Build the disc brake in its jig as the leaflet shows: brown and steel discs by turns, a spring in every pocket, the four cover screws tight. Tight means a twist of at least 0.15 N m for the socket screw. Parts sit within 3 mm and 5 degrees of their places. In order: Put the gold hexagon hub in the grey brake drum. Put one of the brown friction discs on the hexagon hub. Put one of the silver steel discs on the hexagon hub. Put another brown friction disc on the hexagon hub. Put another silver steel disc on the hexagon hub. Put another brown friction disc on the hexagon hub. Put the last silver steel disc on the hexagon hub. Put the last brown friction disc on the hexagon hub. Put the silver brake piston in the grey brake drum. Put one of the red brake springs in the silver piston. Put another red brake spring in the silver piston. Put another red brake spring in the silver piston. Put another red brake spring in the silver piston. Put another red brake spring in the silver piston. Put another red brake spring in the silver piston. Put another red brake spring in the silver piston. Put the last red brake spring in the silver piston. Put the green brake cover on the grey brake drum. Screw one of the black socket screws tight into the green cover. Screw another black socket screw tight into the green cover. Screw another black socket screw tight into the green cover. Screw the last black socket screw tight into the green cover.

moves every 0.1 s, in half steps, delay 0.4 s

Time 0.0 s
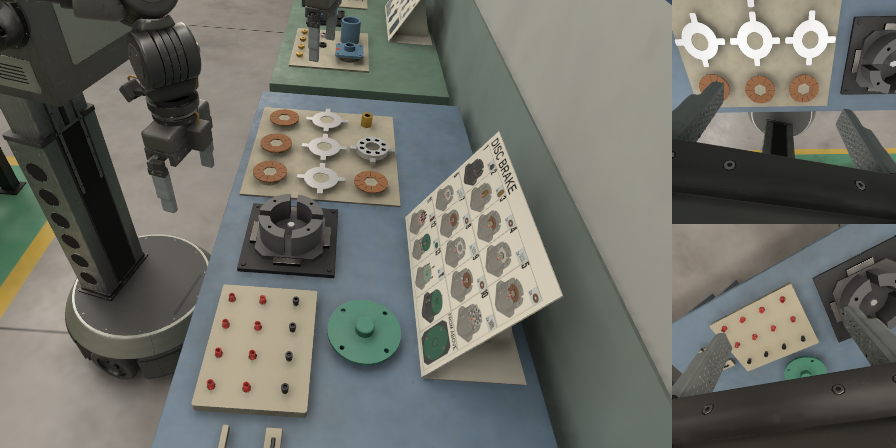C544 R451624398500600500529500596110e392540383 L502611505500600500471500404110e460535552

hold
B500500497
B501500490
B502500480
B502500469
R498502496 L499500494 B503500459
R495500496 B504500449
B505500441
R497500498 B505500434
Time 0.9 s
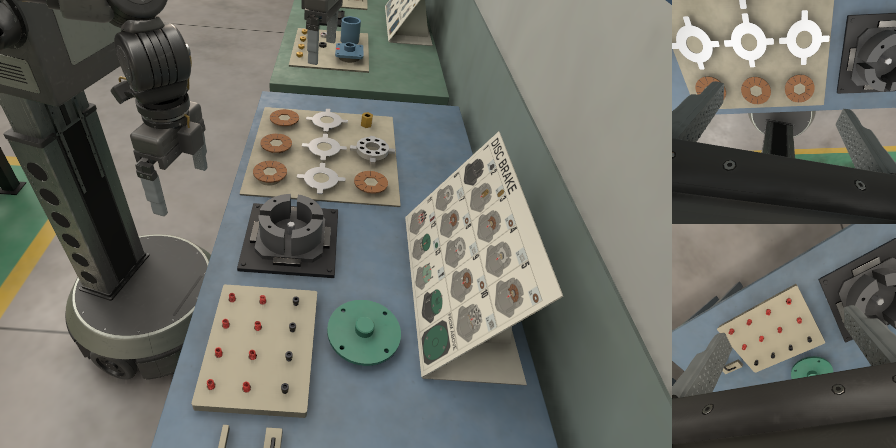C544 R447624394500600500533500595110e389540382 L502611499500600500467500405110e461535549

L498500499 B505500427
B506500423
B506499419
L498498499 B506499416
B506499414
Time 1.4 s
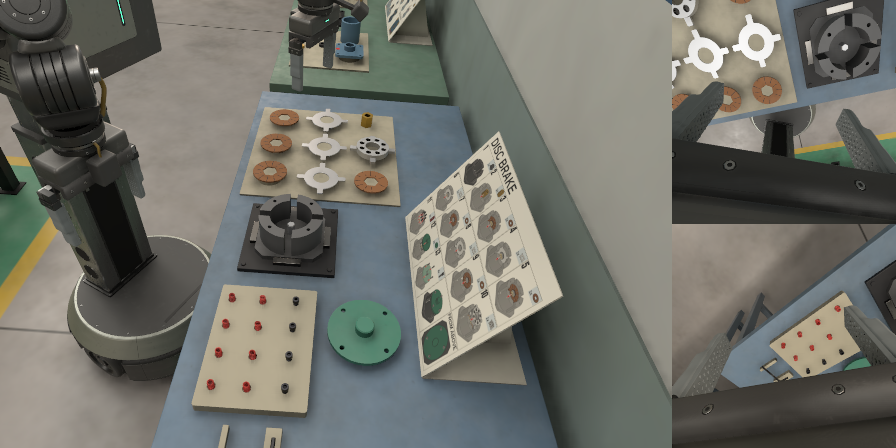C544 R421624376500600500551500586110e364540376 L497611467500600500449500414110e466535527

R497498500 L497498500 B507499417
R499498502 B507499416
B506499419
B506499423
B505500430
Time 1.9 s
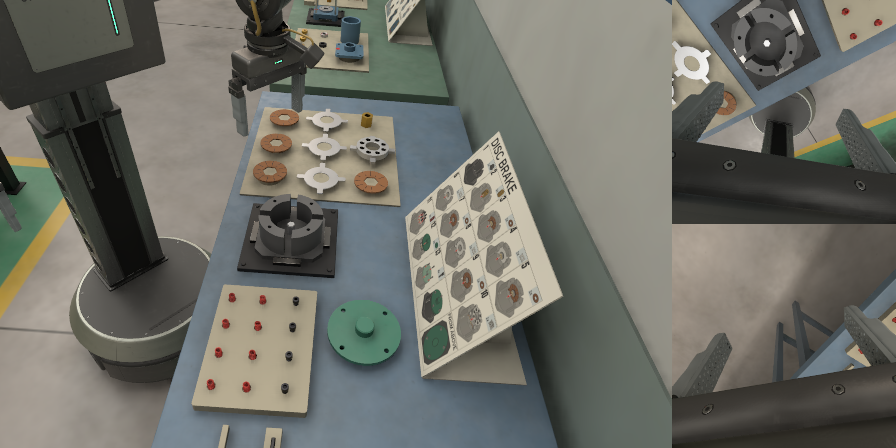C544 R379624360500600500574500568110e325540377 L478611425500600500426500432110e466535492

B505500436
R503498502 B504500443
L503500502 B504500451
R504500501 L503500502 B503500460
L503500502 B502500470
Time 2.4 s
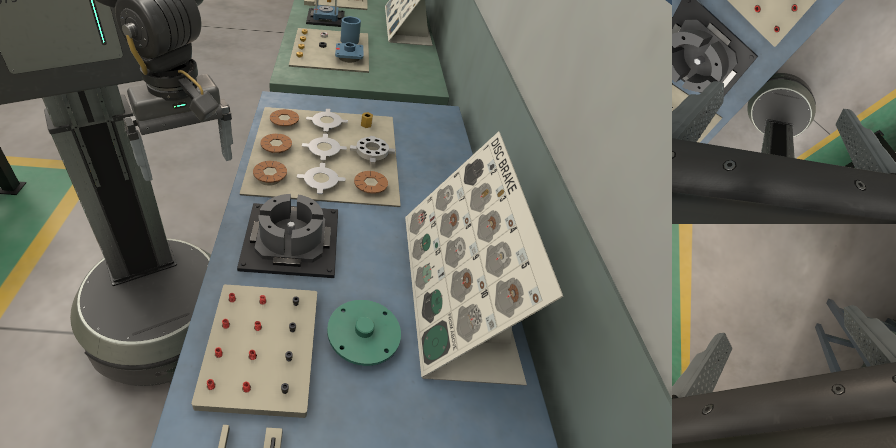C544 R337624356500600500589500545110e289540388 L450611392500600500411500455110e457535458

B501500481
R504498501 L505500504 B501500491
B507500500
L504500501 B518500506
B532500511
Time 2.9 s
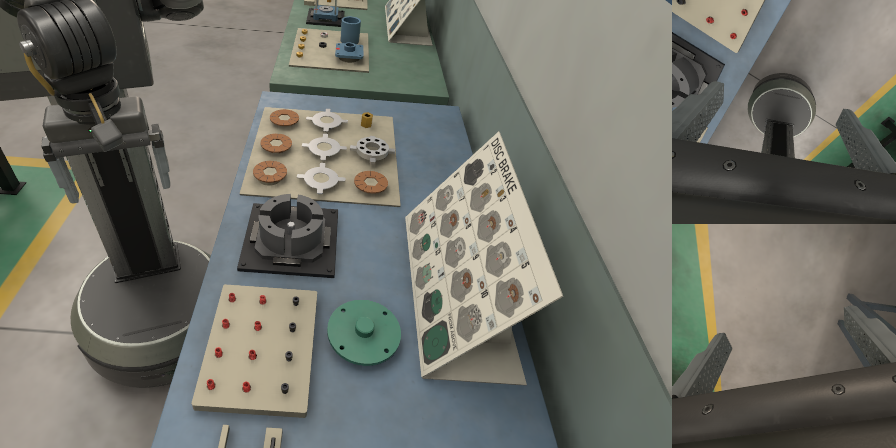C544 R315624359500600500595500531110e270540398 L432611378500600500405500469110e447535441

B544501515
B555501518
B561501519
B563501518
B560501519
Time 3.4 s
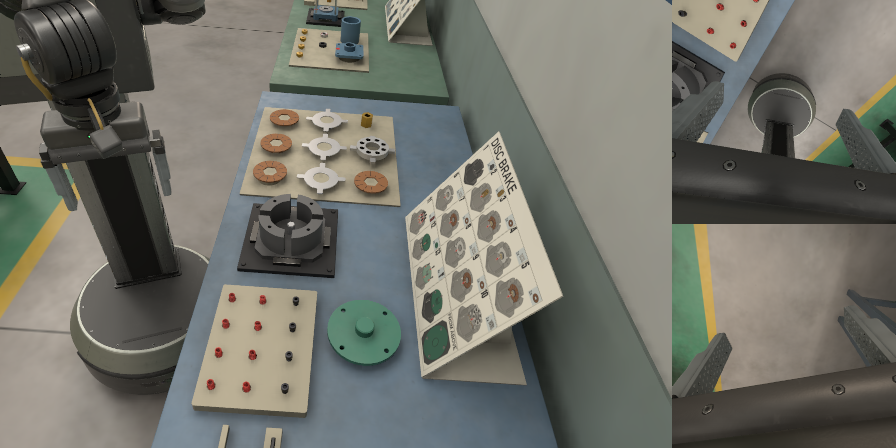C544 R319623352500600500595500532110e272540392 L436610372500600499405500468110e449535434

B556501517
L499496504 B547501514
B535500510
B520500506
B508500504
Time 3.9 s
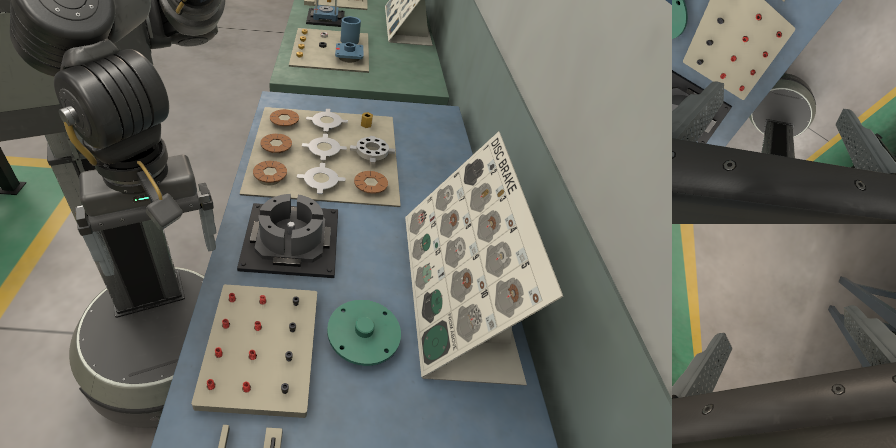C544 R341624319500600500592500538110e290540359 L456612347500600500408500462110e464535412

B501500508
B499500515
B500500526
R508502496 L507504498 B500500536
B500500545
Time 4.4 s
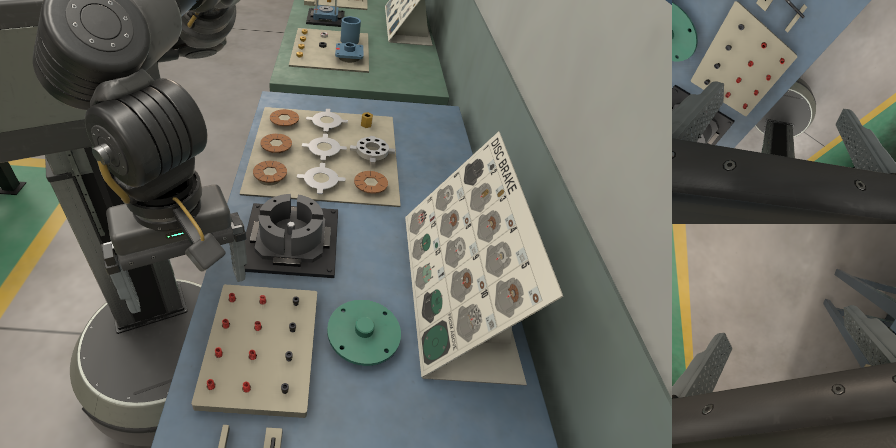C544 R350625306500600501591500541110e301540342 L465612337500600500409500459110e473535401

R506500499 L506502502 B500500553
B500500561
R501496506 B500500567
B499500572
B500500578
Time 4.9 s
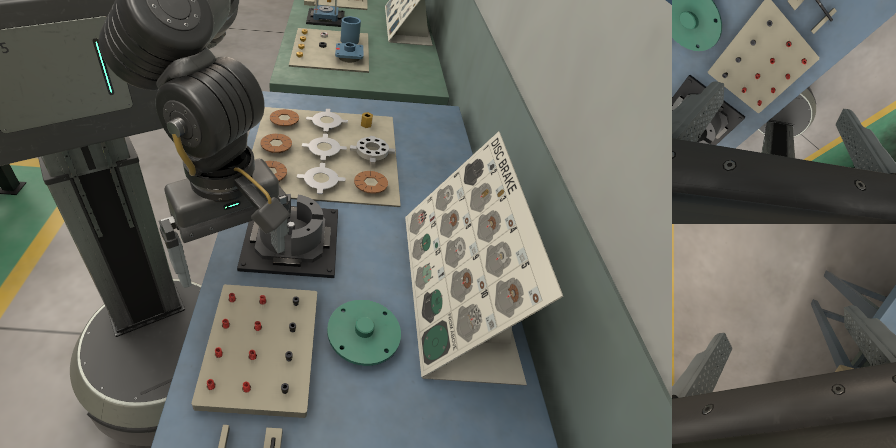C544 R369625304500600500586500551110e313540335 L479612349500600500414500449110e478535412

B500500582
R502500501 B500500585
L502498504 B500500585
B500500586
B500500585
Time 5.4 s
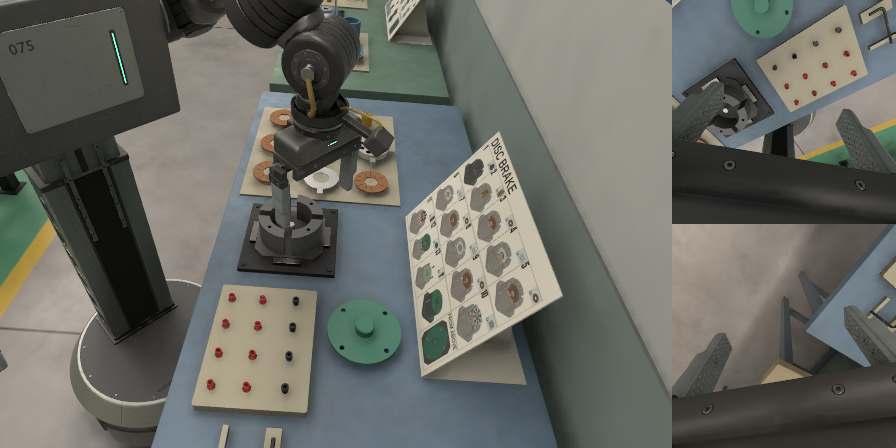C544 R409624309500600500570500571110e346540324 L504611380500600500430500429110e488535438

B500500583
B500500579
B500500576
L497500500 B500500570
R497498500 B500500564
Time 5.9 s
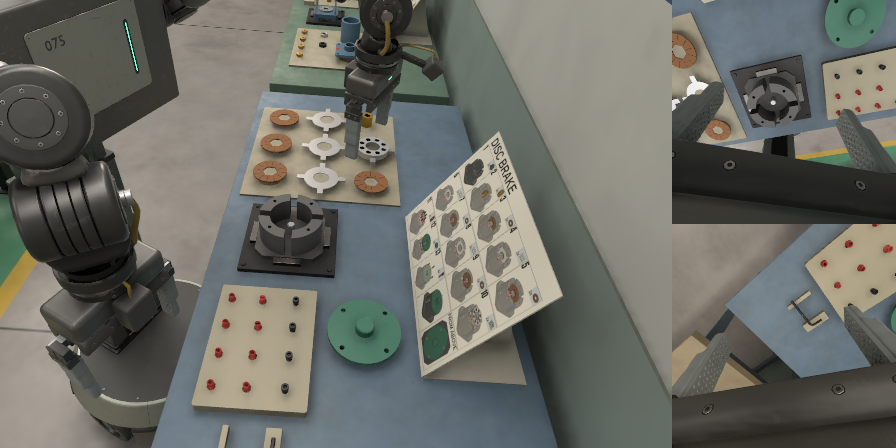C544 R454624326500600500545500589110e390540322 L524611423500600500455500411110e490535474

B500500556
B500500548
R498500496 L498498496 B500500539
B500500530
B500500521
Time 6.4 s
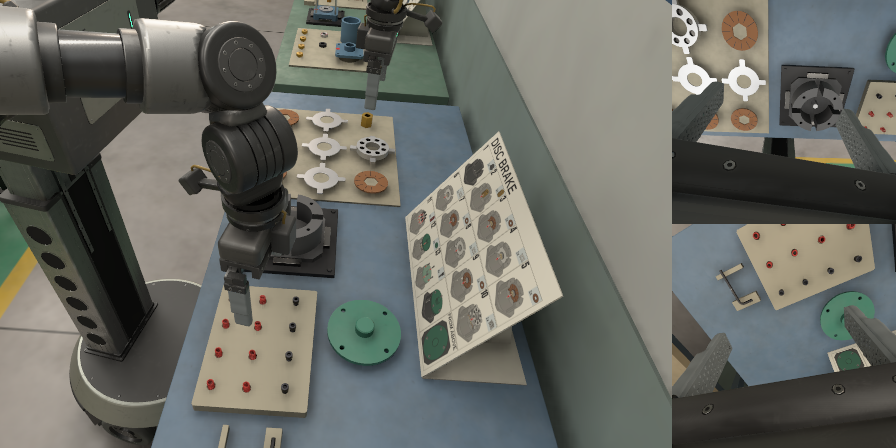C544 R486624351500600500521500598110e426540331 L529611462500600500479500402110e483535504

R497500498 L500500497 B500500511
R497500498 L501500496
hold
hold
hold
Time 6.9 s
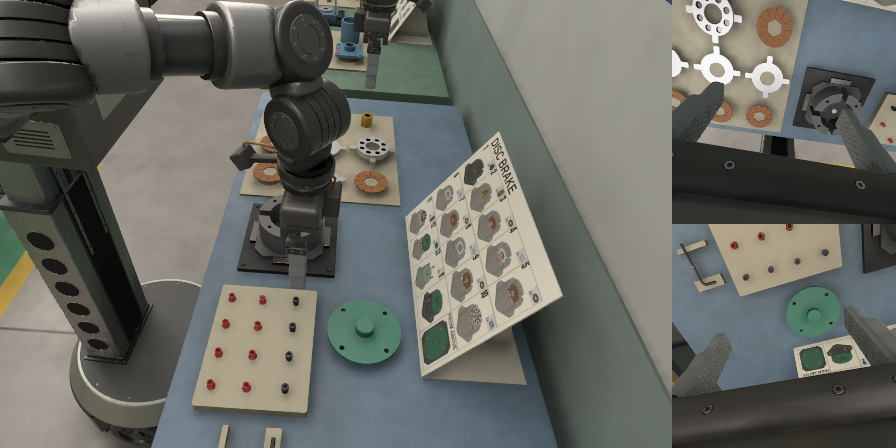C544 R498624364500600500510500600110e443540338 L528611479500600500490500400110e477535517

hold
hold
R500500500500498500500
R498506496500494500500
R495516491500484500500
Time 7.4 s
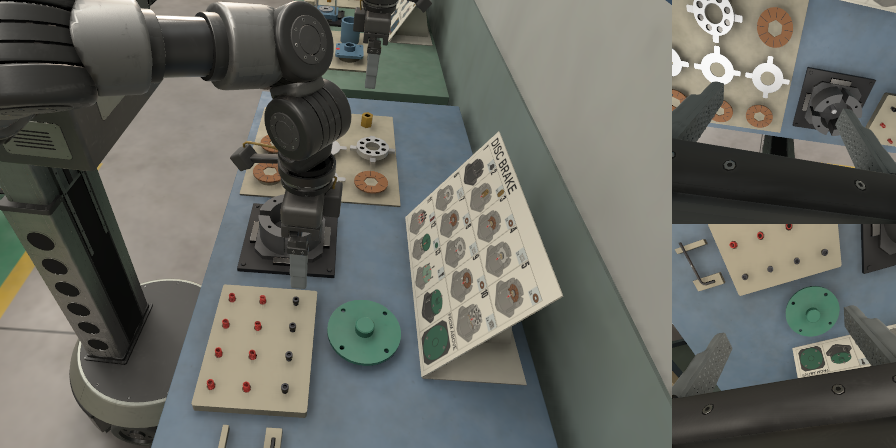C544 R498624364500600500510500600110e444540338 L528611479500600500490500400110e477535517

R491528485500474500500
R488536483502462501500e497530475
R484546478502454501500e494538468
R479556471500444500500e491544463
R476560469501438498500e487544462
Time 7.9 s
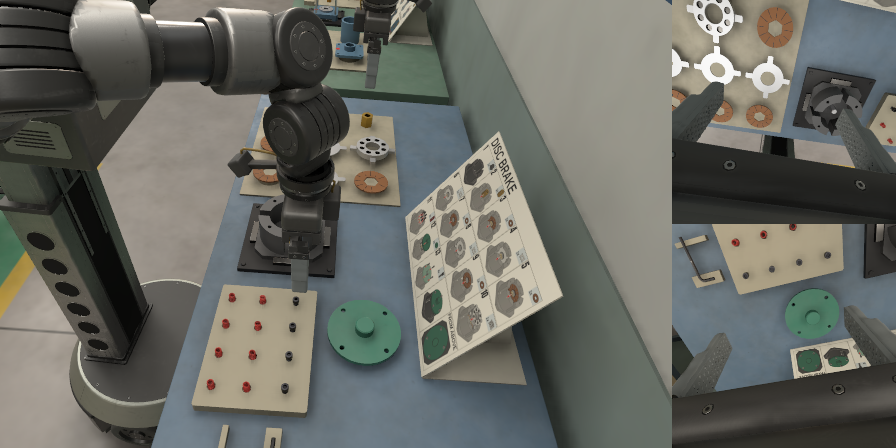C544 R498626363500600500502500600110e443541338 L528611479500600500490500400110e477535517

R470564470501432498500e483550459
R466566469500430500500e482554458
R463568469500426500500e481550463
R462566471500426500500e477552462
R461562472501430498500e473550464
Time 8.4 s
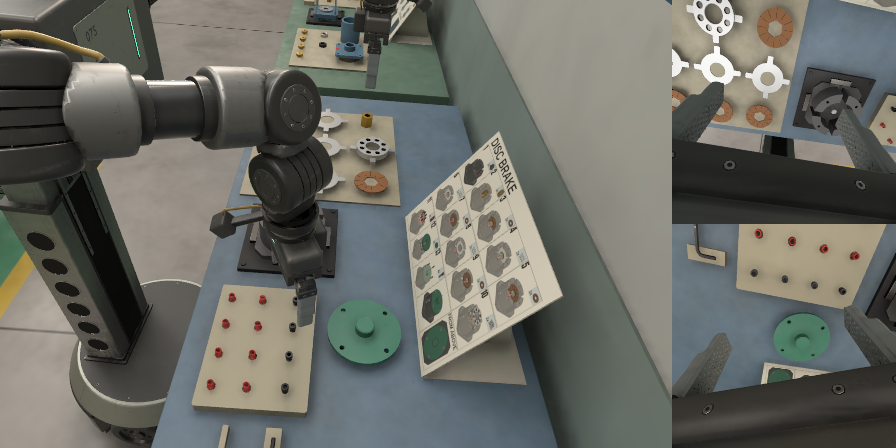C544 R493639357499600501458499591110e442550330 L528611479500600500490500400110e477535517

R461556472500434497500e470546467
R461550475498438499500e470540470
R463544479498444499500
R469536484500454500500
R476530489500464500500
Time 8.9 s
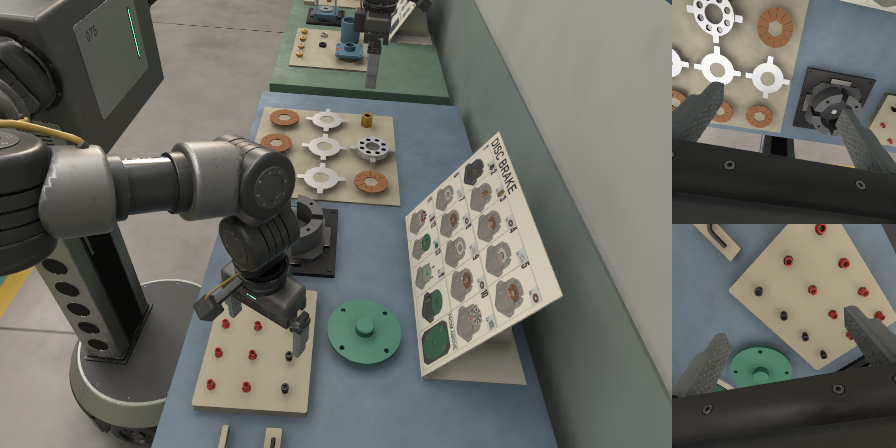C544 R484656349499600501413499549110e436563320 L528611479500600500490500400110e477535517

R483520492498474499500
R489512494498484499500
hold
R497500500
hold
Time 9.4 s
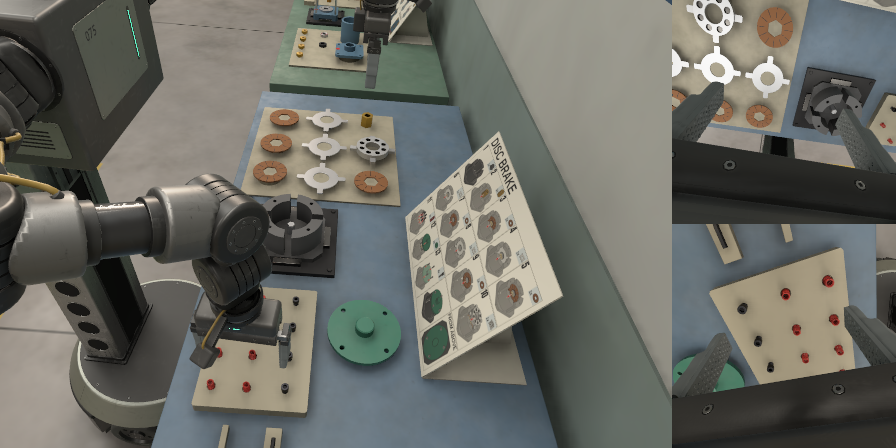C544 R476665345500600500400500509110e430571314 L528611479500600500490500400110e477535517

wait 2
L500502503
L507508513498504499500
L521520534496512499500
L537536564496520499500e522532550
L549554594494526498500e531548572
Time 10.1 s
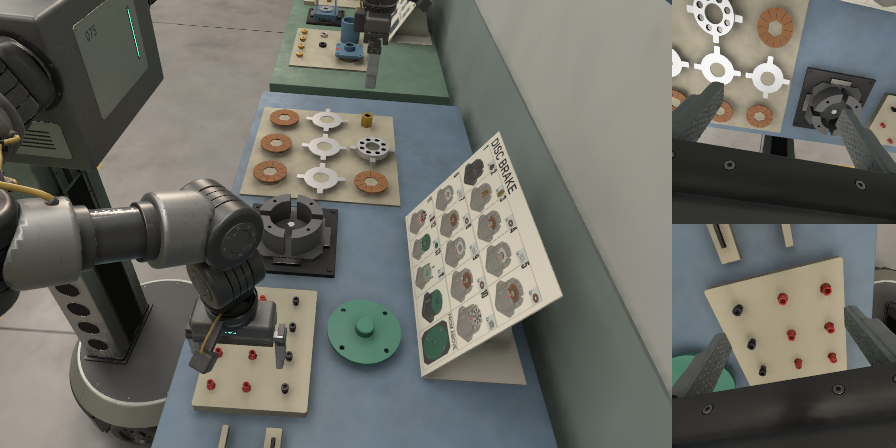C544 R475666344500600500400500505110e429572314 L528611479500600500490500400110e477535517

L554570620494530498500e530558589
L551586643495534496500e526566604
L541600663498538496500e520576612
L528608673501538496500e510580614
L511610675504536498500e500578608
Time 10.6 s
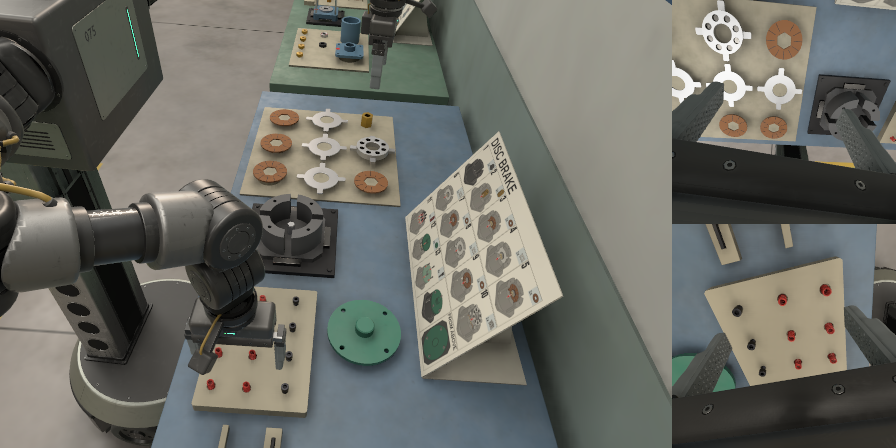C544 R475666344500600500400500505110e429572314 L534618490501600497478497402110e481541527

L497606667506532499500e491574599
L485594650507528501500e485566587
L479576625507524501500e482552572
L479552590507516501500e485534549
L485528552504510501500e491522528
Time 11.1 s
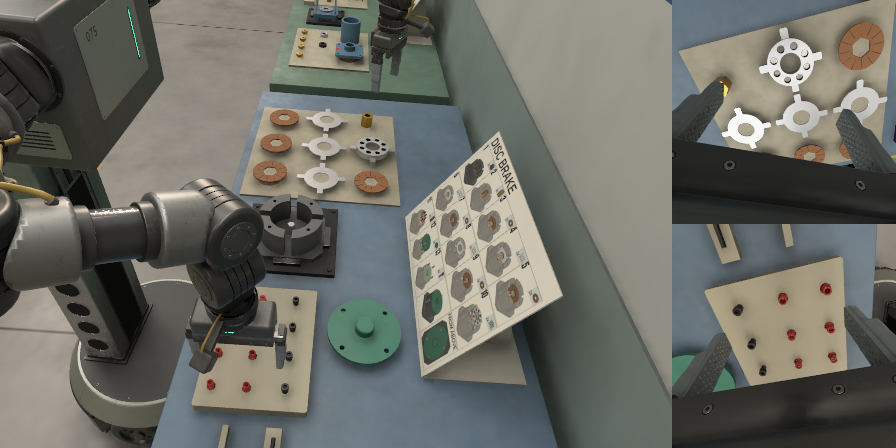C544 R475666344500600500400500505110e429572314 L543643530501600495449496414110e485559554

L493512519e496508512
hold
hold
hold
L500502500500500500460
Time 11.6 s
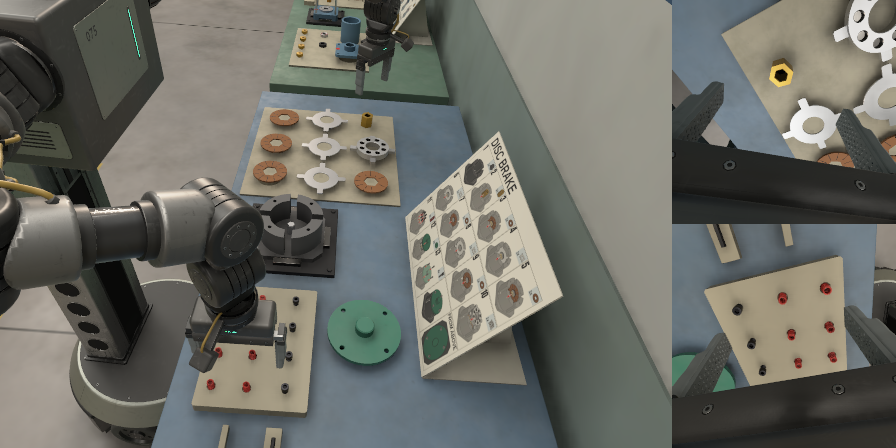C544 R475666344500600500400500505110e429572314 L539660558500600500434500424110e481571569

L500518500500500500460
L500538500500500500460
L500560500500500500460
L500572500500500500461
L500568500e507552498
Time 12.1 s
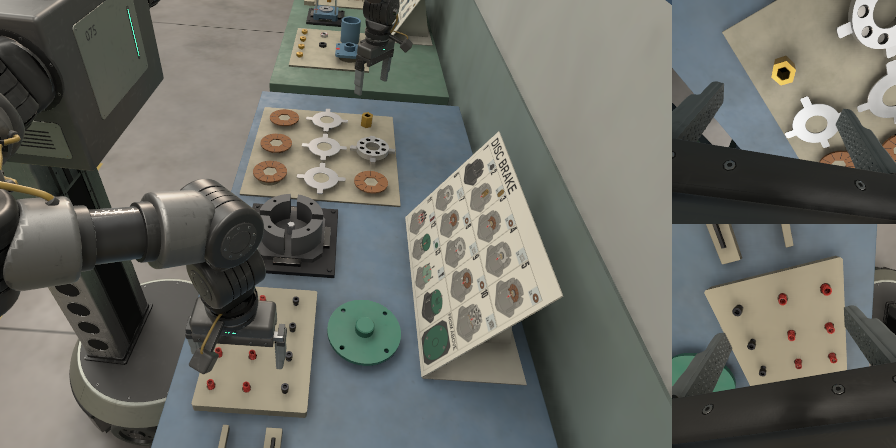C544 R475666344500600500400500505110e429572314 L539661559500600500434500425110e481572570

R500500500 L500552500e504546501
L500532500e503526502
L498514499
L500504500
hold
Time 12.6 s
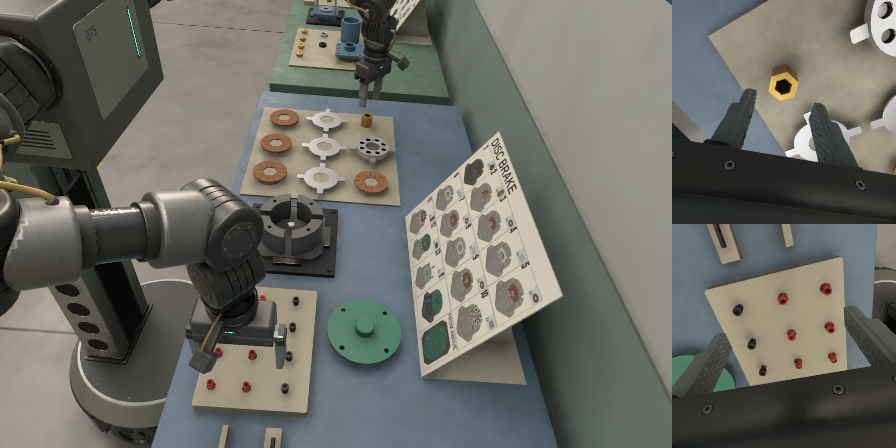C544 R475666344500600500400500505110e429572314 L539674559499600500434500425050e483581569

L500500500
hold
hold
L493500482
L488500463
